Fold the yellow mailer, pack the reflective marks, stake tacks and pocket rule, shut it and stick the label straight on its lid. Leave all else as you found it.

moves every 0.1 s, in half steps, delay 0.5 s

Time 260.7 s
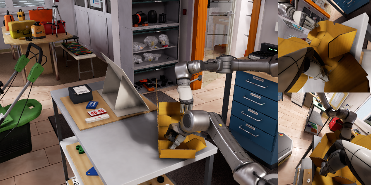C523 R556661540500600500496500400000t518542621i519559622m507547579r489544571e623621619 L528671485455590499501500400000t519456621i520442622m507452566r489453560e593645388

R486504498t503525486i505476483m500500497r500501497 Lt503473485
R470510496t503525486m500500497r500501497 Lt503473485
R462516498t503525486m500500497r500501497 Lt503473485
R461522500t503526486m500501498 Lt503473485
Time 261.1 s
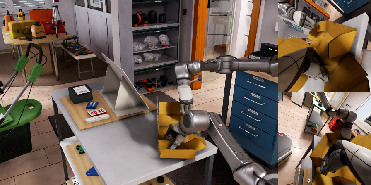C523 R556661540500600500495500400000t519544621i520558622m507547575r489544567e623621619 L528671485455590499501500400000t519456621i520442622m507452566r489453560e593645388

R461528502t503526486m500501498r500501498 Lt503473485
R466532502t503526486m500501499r500501499 Lt503473485
R472534502t503526486m500501499 Lt503473485
R480532500t503526485 Lt503473485
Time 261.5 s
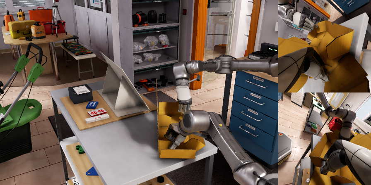C523 R553661540500600500495500400000t519544622i520558622m507547571r489545563e621621617 L529671485455590499501500400000t519456621i520442622m507452566r489453560e593645388

R489524501t503526485 Lt503473485
Rt503526485 Lt503473485
Rt503526485i505477484 Lt503473485
Rt503526485 Lt503473485
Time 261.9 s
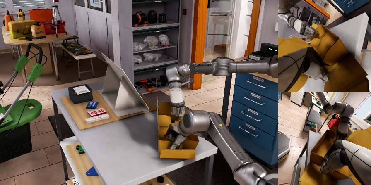C523 R545665540501600500495500400000t519544622i520557622m507548568r489546560e616623612 L529671485455590499500500400000t519456621i520442622m507452566r489453560e593645388

Rt503526485 L503506501502500499500t503473485
Rt503526485 L503506501503502507500t503473485
Rt503526485 L504508500506506517500t503473485
Rt503526485 L504508500508508523500t503473485
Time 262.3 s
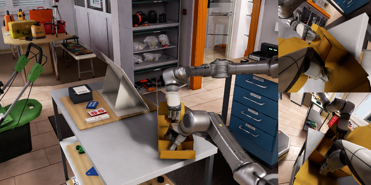C523 R542669539501600500496500400000t519544621i520557622m507549568r489546560e614625609 L529671485455590499500500400000t519456621i520442622m507452566r489453560e593645388

Rt503526485 L503506501508508523500t503473485m500500501
Rt503526485 L503504501506506523500t503473485i505523484
Rt503526485 L503504501507508525500t503473485
Rt503526485 L503504503509508524500t503473485
